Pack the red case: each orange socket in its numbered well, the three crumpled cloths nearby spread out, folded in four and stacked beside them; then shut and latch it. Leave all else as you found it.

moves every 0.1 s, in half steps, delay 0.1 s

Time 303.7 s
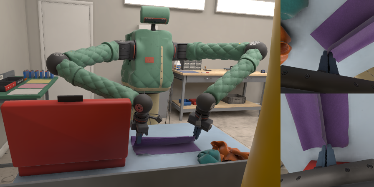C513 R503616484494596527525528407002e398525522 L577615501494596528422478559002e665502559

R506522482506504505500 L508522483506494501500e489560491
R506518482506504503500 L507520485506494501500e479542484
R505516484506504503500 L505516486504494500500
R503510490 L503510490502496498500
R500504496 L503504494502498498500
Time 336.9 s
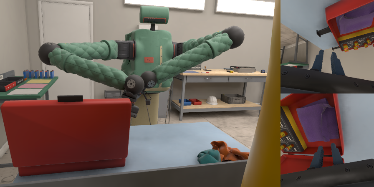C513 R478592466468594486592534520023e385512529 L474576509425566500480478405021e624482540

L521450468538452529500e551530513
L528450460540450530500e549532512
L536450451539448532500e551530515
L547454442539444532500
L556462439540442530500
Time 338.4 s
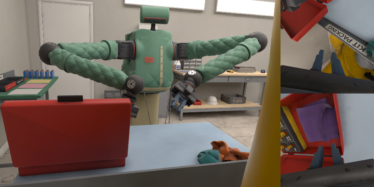C513 R479592466468594486592534520023e385513529 L548564456460550423580560498021e668488563

L652542487527456490500e538526527
L646546503529460490500e534522527
L643548517533462493500e534518529
L628546529535466493500e530518527
L619544541535468493500e526516524
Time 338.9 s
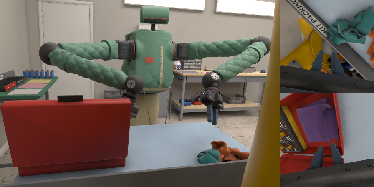C513 R479592466468594486592534520023e385513529 L586577457492573432576549543021e680492573

L608544550537472495500e528520527
L596536553536478497500e522518522
L587534558536480499500e520516522
L575530561534484499500e518520520
L565524560532486501500e517522518
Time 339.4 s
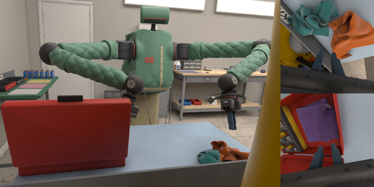C513 R479592466468594486592534520023e385513530 L613589473506592462564525573021e689496583

L555520559532488503500
L547518558530490505500
L539512554526492504500
L534508549524494504500
L526506544522496506500
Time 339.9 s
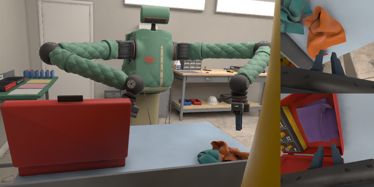C513 R479592466468594486592534520023e385513529 L624593486505599485557510582021e695498591

L521504538518496506500
L517502532516496503500
L514500527514498503500
L508498521508498503500
L507498515506498503500
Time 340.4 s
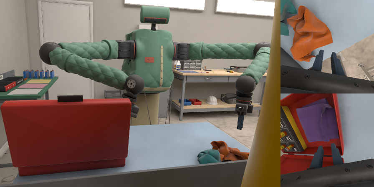C513 R479592466468594486592534520023e385513529 L629594494501600498554501584021e697499594

L503498508
hold
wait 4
L498496500
hold
L498498502
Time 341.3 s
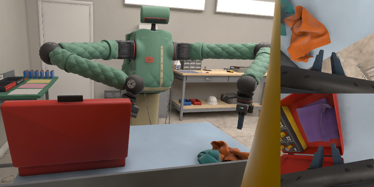C513 R479592466468594486592535520023e385513529 L629594494500600500554500584021e697499594

hold
hold
R493502507500500496478
R485508511501500494500
R474516518501500490500
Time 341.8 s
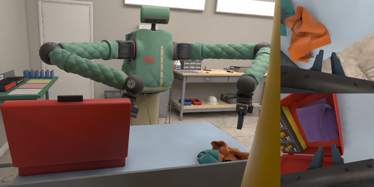C513 R478593467470594486592533520010e383513531 L629595494500600500554500584021e697500594

R466522521499500488500
R460528525499500486500
R460530527499498484500
R462528525499498484500
R460530527499500484500
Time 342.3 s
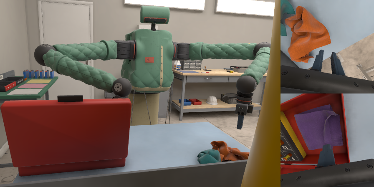C513 R467602473483597485596520521000e369517543 L629594495500600500554500584021e697500594

R462528525499500484500
R464528525499500486500
R472528520499498488500
R481528514499498488500
R491528509499500490500
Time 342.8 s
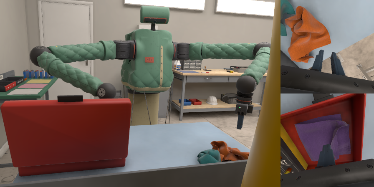C513 R459609478495599485597509521000e359519554 L628594495500600500554500584021e697500594

R495528506499500492500e502506498
R500528504499500492500
R502526502499500492500
R506522505499500494500
R510514505498500496500
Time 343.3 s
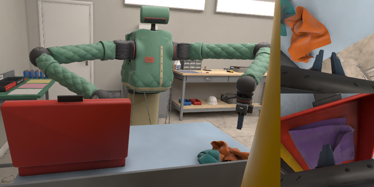C513 R458618479503599484598501521000e358521556 L628595494500600500554500584021e697500594

R516504505
R522500506
R524498506
R524498506
R522498504
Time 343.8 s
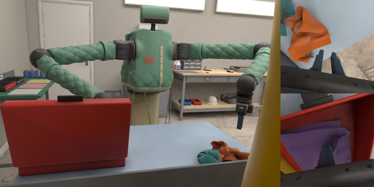C513 R463620480504599483598500521000e360523554 L629595494500600500554500584021e697500594

R522496502
R520496496
R517498489
R515500487
R513500485
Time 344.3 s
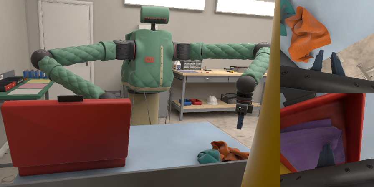C513 R468620478504599483598500521000e364524550 L629594494500600500554500584021e697500594

R509498491
hold
hold
hold
hold
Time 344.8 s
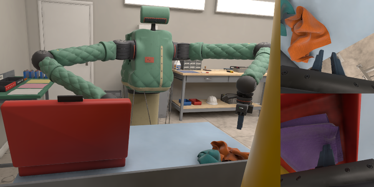C513 R469620476504599483598500521000e365524549 L629594494500600500554500584021e697500594

hold
R500498502
hold
R500496502
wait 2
R507498495
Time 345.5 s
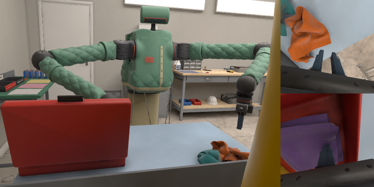C513 R469620476504599483598500521000e365524549 L629594494500600500554500584021e697500594

R511498487
R514498481
R512498479e527500472
R512498479
R510496479
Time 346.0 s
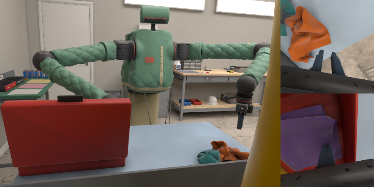C513 R471620471504599484598500521000e369524545 L629595494500600500554500584021e697500594

R510496477
R512496477
R510498477
R510498477
R510496477
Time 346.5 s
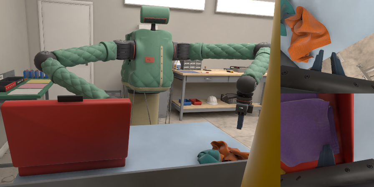C513 R474621465504599484598500521000e373525541 L629594494500600500554500584021e697500594

R510494479
R507488487
R505480492
R504470500
R503462508
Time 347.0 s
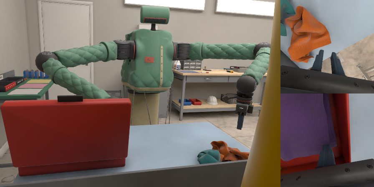C513 R476617460504599484598500521000e374524539 L629595494500600500554500584021e697500594

R501454516
R498448522502500500500e496478500
R496446526
R494442526502500500500
R491442529504500500500
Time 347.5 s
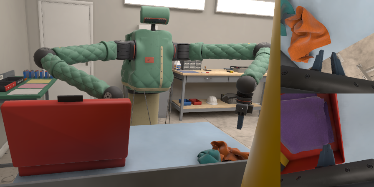C513 R475604465504599484598500521000e370519542 L629594494500600500554500584021e697500594

R494444528504500500500
R496458522
R499472514
R499486508
hold
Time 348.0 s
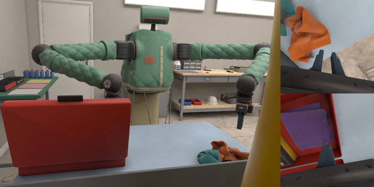C513 R474595470504599486598499521000e367516545 L629594495500600500554500584021e697500594

hold
hold
L502504504500502500522
L502512504500504500500
L502526504500508500500
L504540504500510500500
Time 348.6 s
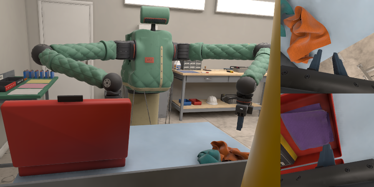C513 R474595470504599486598499521000e367516545 L629597495500600500556500583043e697502594

L504552504500512500500e488528479
L504556504500514500500e488530479
L504556504498514500500e488530479
L503556506498512500500e486532479
L502546504500510500500
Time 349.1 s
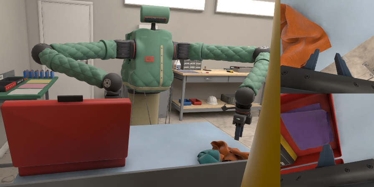C513 R474595470504599486598499521000e367516545 L629612495500600500565500576043e696508592

L502534502500506500500
L502532504
L500528504
L500524502
L502520502
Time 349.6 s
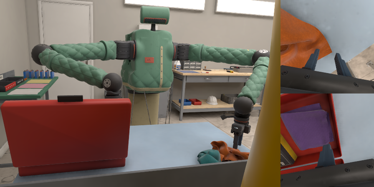C513 R474595470504599486598499521000e367516545 L629622495500600500568500573043e695513590

L502512502
L502506502
hold
hold
hold
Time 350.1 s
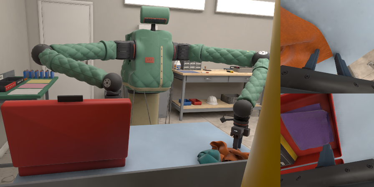C513 R474595470504599486598499521000e367516545 L629624495500600500568500573043e695514590

hold
L502502502500500500460
L502502504500500500460
L502502504500500500460
L502502504502500500490
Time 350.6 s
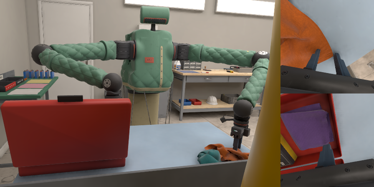C513 R474595470504599486598499521000e367516545 L629624495500600499568501573007e695514590

L502502504502500500495
L500502504500500500491
L500502504500500500491
L502502504500500500493
hold
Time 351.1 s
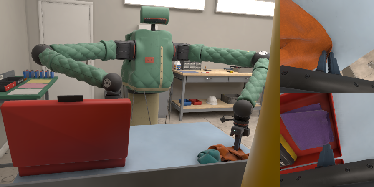C513 R474595470504599486598499521000e367516545 L629624495500600500568500573009e695514590

hold
L502502504500500500495
hold
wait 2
L500498502
L500490502502498500500e491498487
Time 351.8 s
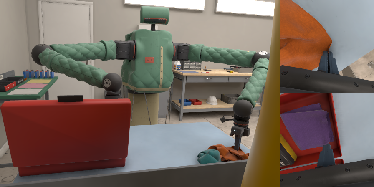C513 R474595470504599486598499521000e367516545 L629624495500600499568500573002e695514590

L498476502e491492487
L496464500500496500500e493490489
L494452499500494500500e495484492
L492442499500492500500
L490432497500492500500
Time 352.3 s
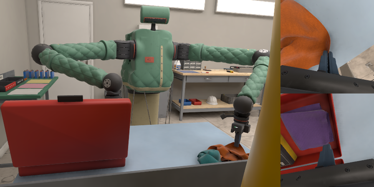C513 R474595470504599486598499521000e367515545 L628616495500600500565500576002e695508591

L488430497500492500500
Re511506489 L490426495500492500500e491472487
L490426495500492500500
L488424497502490500500
L488426499502490500500
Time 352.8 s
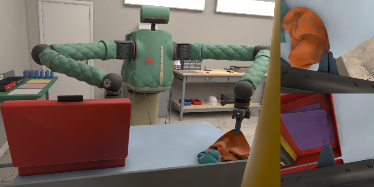C513 R474595470504599486598499521000e367516545 L625595493500600500558500581002e695500591

L486422499500490500500e489472487
L484422499500490500500e487464487
L480420502500488500500
L478416504500486500500
L478412504500484500500
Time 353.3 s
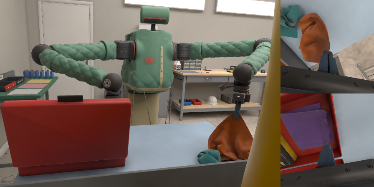C513 R474595470504599486598499521000e367516545 L620576492500600500550500586002e695491592

L477414506502484500500e483464484
L475412506502484500500
L473412506500484500500
L473414508500484500500
L473412508500484500500e479462484
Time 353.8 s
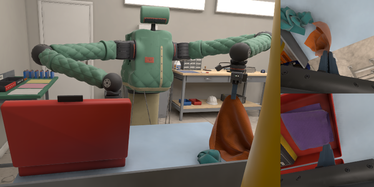C513 R474595470504599486598499521000e367516545 L612550493500600500535500594002e692480591

L473410508500484500500e477458484
L473414508500486500500e477462484
L471414508500484500500e475466482
L471424508500484500500e476470480
L481452506
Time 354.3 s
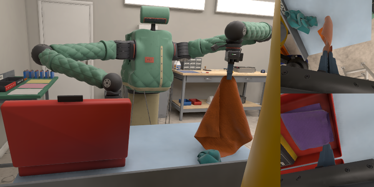C513 R474595470504599486598499521000e367516545 L605529495500600500522500597002e688469590

hold
hold
hold
hold
hold
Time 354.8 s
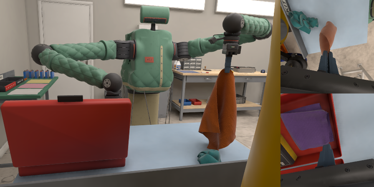C513 R474595470504599486598499521000e367515545 L604526495500600501520499598002e688468590

L500496504500498500500
L502496504
hold
hold
R502496502
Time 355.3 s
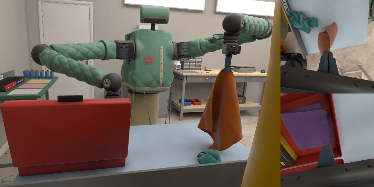C513 R474595470504599486598499521000e367515545 L604526495500600501520499598002e688468590

hold
hold
L487478507500496500500
L467452509500488500500
L453440512500484500500e468470475
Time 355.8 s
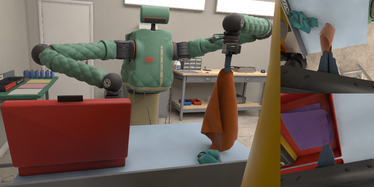C513 R474595470504599486598499521000e367515545 L602523495500600501517499598002e686465589

L446444515500484500500e462466473
L442450515500484500500e462470471
L438456515500484500500e461474468
L441464513500486500500e461478466
L443470513500488502500e461482466
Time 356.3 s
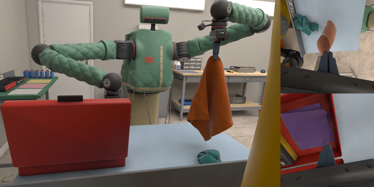C513 R474595470504599486598499521000e367516545 L584509499501600501501499600002e677456584

L445476513500488502500e461482468
L443480513500488500500
L445486509500490500500
L445492509500492500500
L447498507500492500500
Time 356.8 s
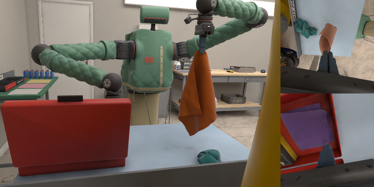C513 R474595470504599486598499521000e367516545 L570505500500600501492499600002e668450578

L449498508500492502500e461492468
L449498508500494502500
L447496509500494500500
L447496507500492500500
L449496506498492500500e457496468
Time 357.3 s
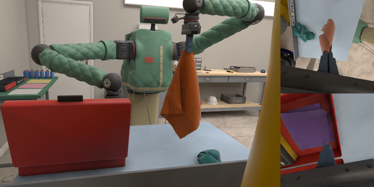C513 R474595470504599486598499521000e367516545 L555505502501600501485499599002e659447572

L453498506498494502500e458494472
L457496508500494502500
L463496507500494500500
L469496505500496500500
L479498506
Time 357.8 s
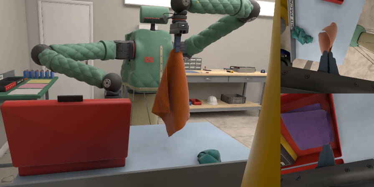C513 R474595470504599486598499521000e367516545 L542505502500600501479499598002e650444568

L488498505500498502500
hold
L500496504
hold
hold
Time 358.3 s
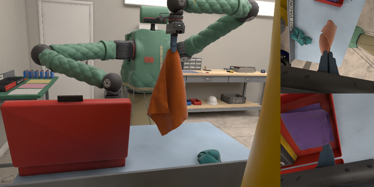C513 R474595470504599486598499521000e367516545 L540505503500600501479499598002e649444567

hold
hold
hold
hold
hold
